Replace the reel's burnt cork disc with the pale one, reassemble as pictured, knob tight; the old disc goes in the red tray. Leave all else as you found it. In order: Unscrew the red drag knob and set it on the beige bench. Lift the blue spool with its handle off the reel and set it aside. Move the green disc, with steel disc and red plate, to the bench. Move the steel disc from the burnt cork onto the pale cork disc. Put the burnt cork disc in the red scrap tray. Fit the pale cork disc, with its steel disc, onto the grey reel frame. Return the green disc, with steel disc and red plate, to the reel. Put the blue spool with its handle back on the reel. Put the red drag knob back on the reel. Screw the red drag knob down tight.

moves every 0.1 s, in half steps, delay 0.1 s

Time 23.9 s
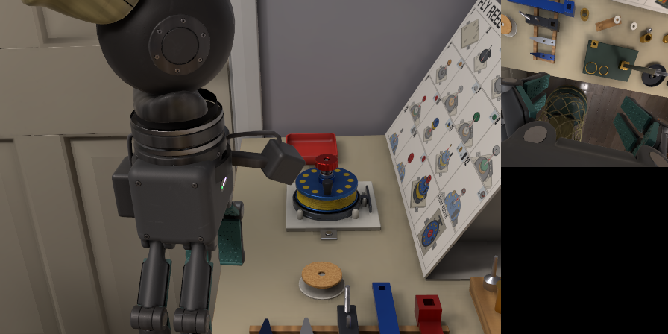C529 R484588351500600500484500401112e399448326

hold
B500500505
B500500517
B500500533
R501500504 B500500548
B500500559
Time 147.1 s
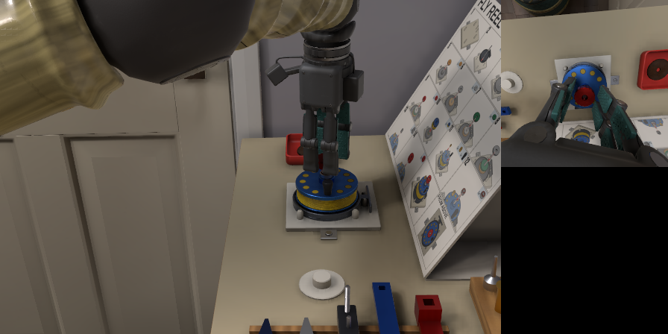C529 R521614463500600500533500594041e484524353

R500500500501422498500e507520492
R500500500500448500500
R500500500500472500500
R499500502500486500485
hold
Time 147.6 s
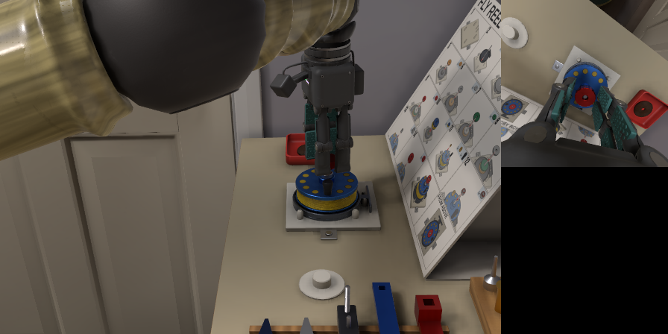C529 R521614463500600500480500598041e485529351

R498500499500504500500
R500500500500520500500
R500500500500538500500e497494501
R498500499500568500500
R498500499500592500490e494480506
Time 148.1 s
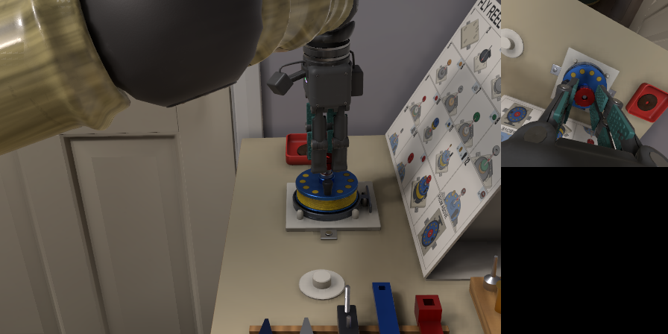C529 R521614463500600500500500600031e485528352

R498500499500604500500
R498500499500606500500e490472511
R498500499500606500500
R498500499500608500500e487470513
R498500499500606500500
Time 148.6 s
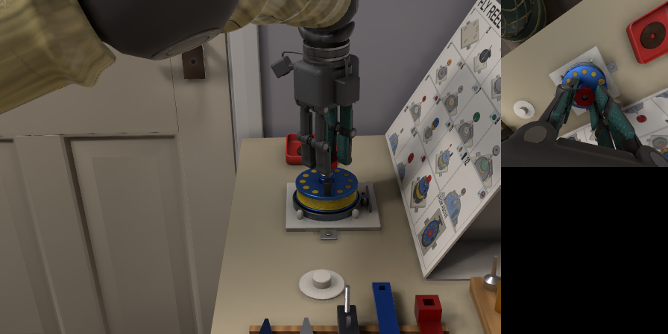C529 R521614463500600500583500556031e482521355

R498500499500606500500e487470515
R498500499500606500500
R498500499500608500500e483466520
R498500499500608500500
R498500499500606500500e480466523
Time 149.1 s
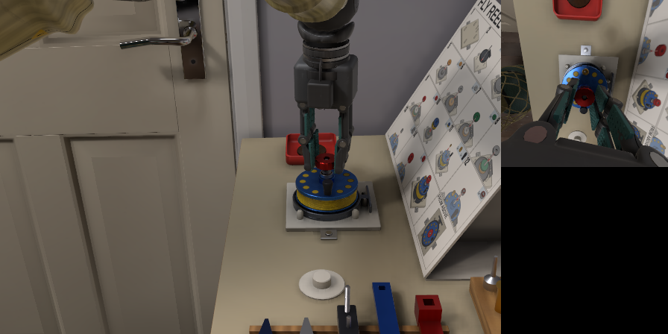C529 R521614463500600500591500460031e479512359

R498500499500604500500
R498500499500606500500
R498500499500606500500e475464530
R498500499500606500500
R498500499500604500500e471466535
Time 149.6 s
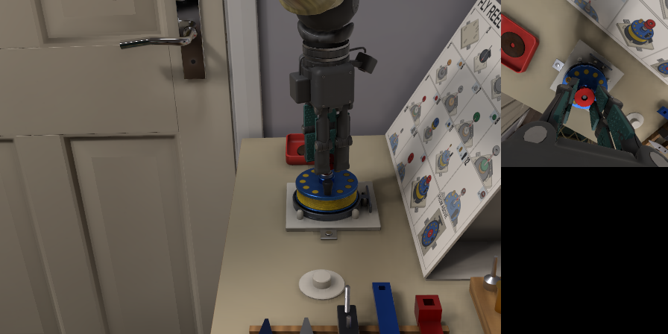C529 R521614463500600500515500401031e472503367

R498500499500604500500
R498500499500604500500e468468538
R498500499500606500500
R498500499500606500500
R498500499500606500500e463472547
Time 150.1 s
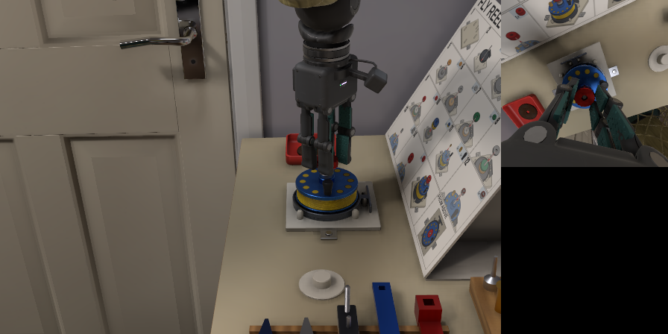C529 R521614463500600500425500434031e464494378

R498500499500604500500
R498500499500606500500e460478550
R498500499500606500500
R498500499500598500500
R498500499498562499500e474492533
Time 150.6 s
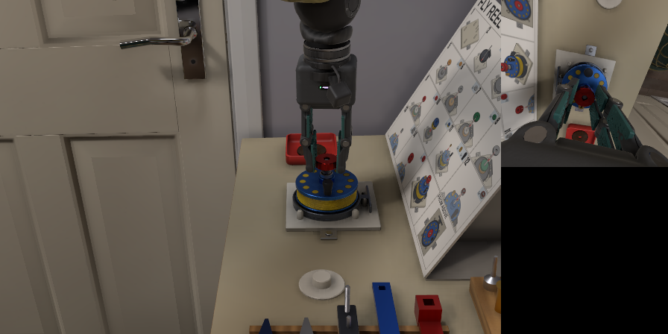C529 R521614463500600501404500527031e454488391

hold
R498500499500502500500
hold
R498500499500500500510
R498500499500498500500
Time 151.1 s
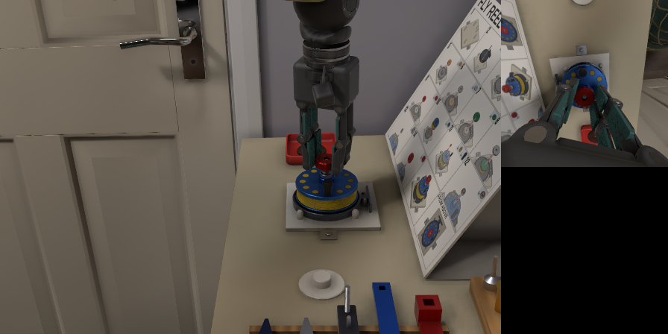C529 R521614463500600500410500544031e450487395

R498500499500494500500
R498500499500480500500
R500500500500460500500
R500500500500430500500
R500500500500406500500e537516453
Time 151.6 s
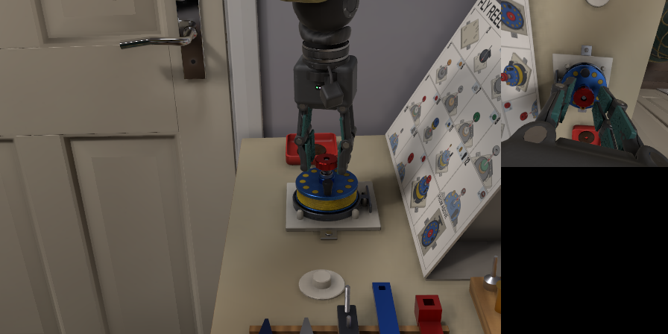C529 R521614463500600500403500522041e452487392

R500500500500394500500
R500500500500394500500e543524447
R499498502500392500500
R500500500500392500500e539530452
R500500500500392500500
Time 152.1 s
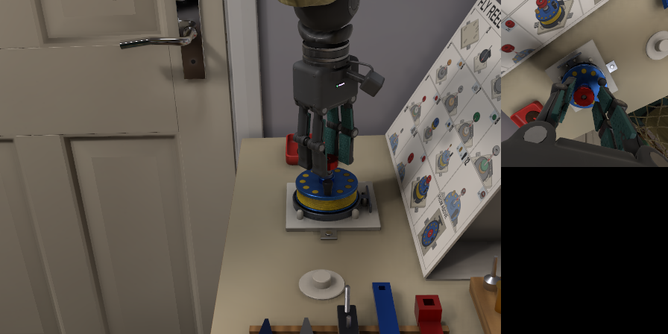C529 R521614463500600500429500430041e462492380

R500500500500392500500e536536455
R500500500500392500500
R500500500500392500500e532538460
R500500500500392500500
R500500500500392500500e526538467
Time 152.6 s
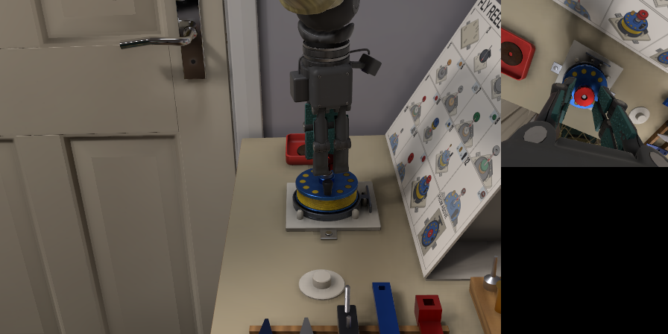C529 R521614463500600500523500403041e472502368

R497502501500392500500
R500500500500392500500e525540470
R500500500500390500500
R500500500500392500500e521538475
R499500502501394498500
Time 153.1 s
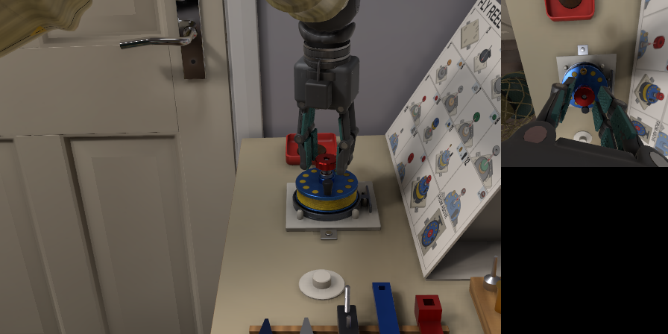C529 R521614463500600500596500471041e478512360

R500502500501392498500e515532480
R498500499498394499500
R498500499500396500500e515534486
R500498500500398500500
R500502500500398500500e513532487
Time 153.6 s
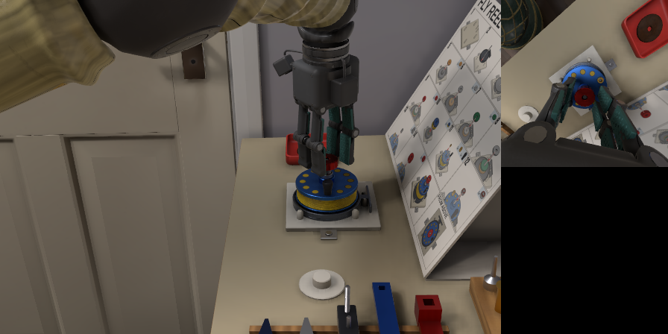C529 R521614463500600500577500564041e482520355

R499500502500416500500
R499502502500444500500
R500500500500468500500e503510497
R500498500500482500500
hold
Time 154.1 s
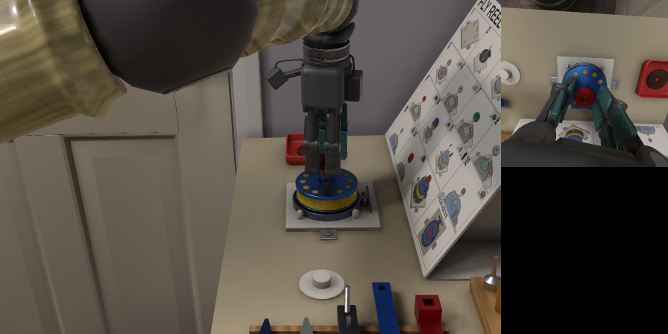C529 R521614463500600500528500596041e484526353

hold
R498500499500500500479
hold
R500500500
hold
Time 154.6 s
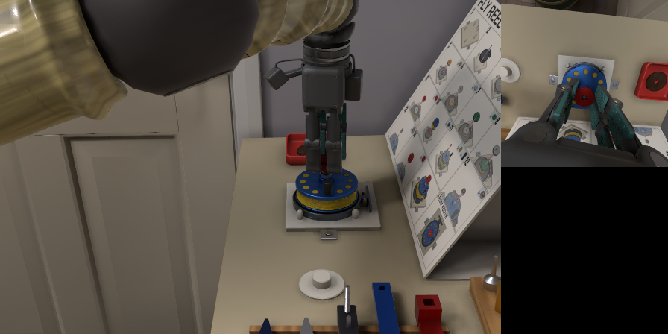C529 R521614463500600500527500596031e484526352

hold
hold
R500500500500524500500
R500500500500550500500e496490505
R500500500500574500500
R500500500500590500500e492478510
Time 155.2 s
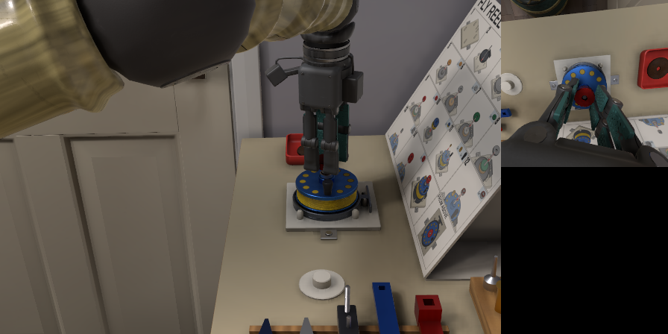C529 R521614463500600500550500587031e484525353

R500500500500598500500
R498500499500600500500e489472513
R498500499500600500500
R498500499500600500500e486470516
R498500499500600500500
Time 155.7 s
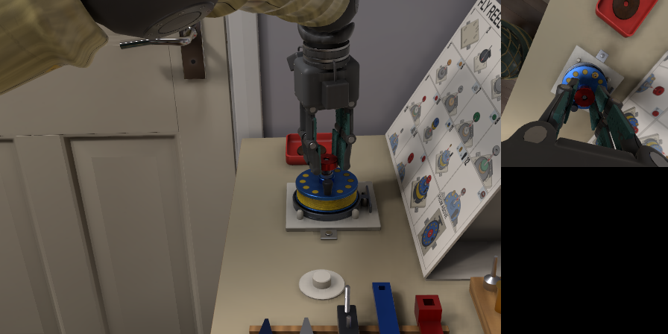C529 R521614463500600501599500512031e481517356

R498500499499600502500e485470520
R498500499499600502500
R498500499500600500500e482468521
R498500499500602500500
R498500499499600502500
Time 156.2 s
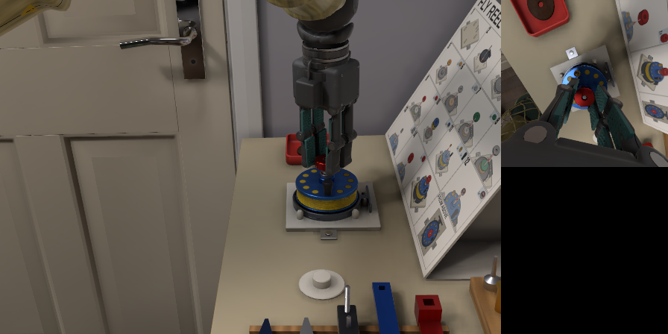C529 R521614463501600500568500426031e477509362

R498500499499600502500e478468528
R498500499500596500500
R498500499500584500500e479474525
R498500499500570500500
R498500499500554500500
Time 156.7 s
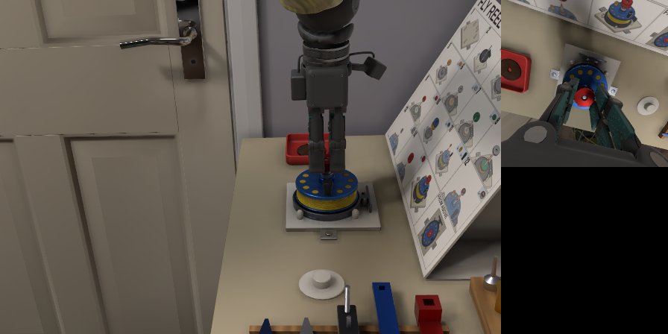C529 R521614463500600500487500401031e471500369

R498500499500542500500
R498500499500536500500
R498500499500534500500e491492508
R498500499500536500500
R498500499502536501500
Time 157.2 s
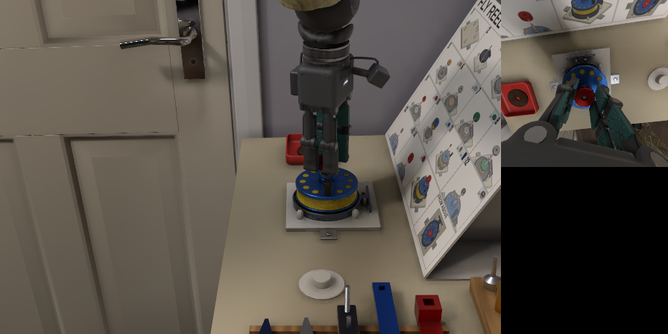C529 R521614463500600500450500413031e467496374

R498500499500536500500
R498500499500534500500
R498500499500528500500
R498500499500518500500
R498500499500514500500
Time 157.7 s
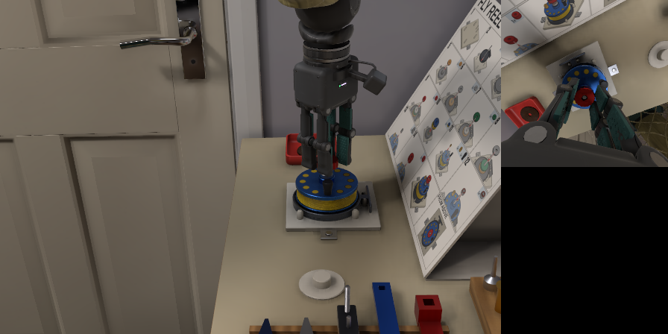C529 R521614463500600500428500431031e464494378

R498500499500514500500
R500500500500496500500
hold
hold
hold
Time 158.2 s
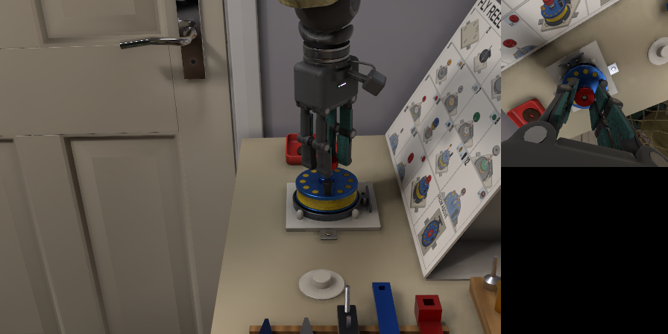C529 R521614463500600500426500433031e463493378

hold
R500500500500498500517
hold
R500498500
R498494499
R498478499
R494458498
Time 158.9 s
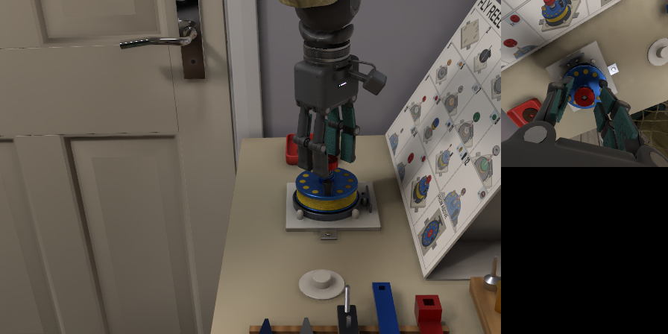C529 R521614463500600500427500432048e463493378

R483438488e481462475
R470428477500500500522e473448461
R456426466e464438456
R448430461e459436452
R456448466e467452459
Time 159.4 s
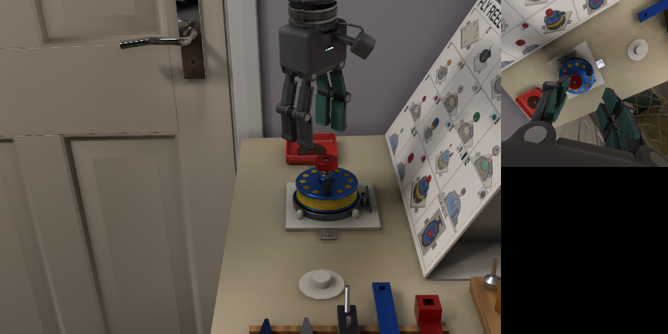C529 R515598459500600500427501432068e456481371

R470466477e477470473
R487484489e491488489
hold
hold
hold
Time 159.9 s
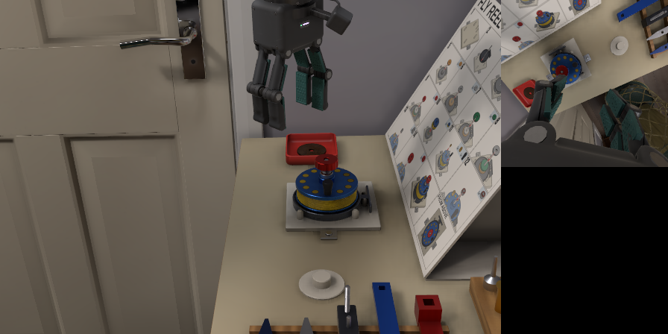C529 R508589453500600500427500432070e451473364

hold
hold
hold
hold
hold
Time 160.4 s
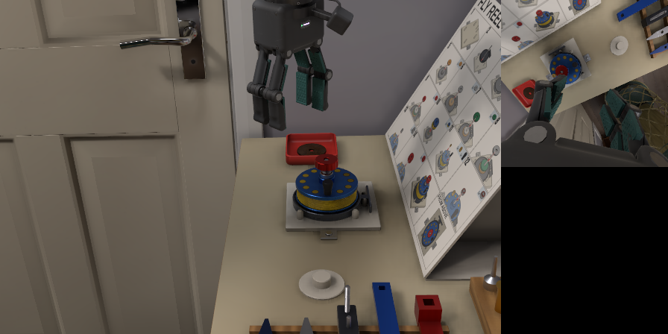C529 R508590453500600500427500432070e451474364

hold
hold
hold
hold
hold
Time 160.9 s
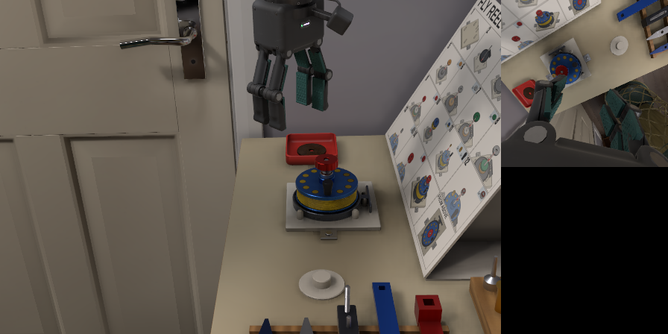C529 R508590453500600500427500432070e451474364

done
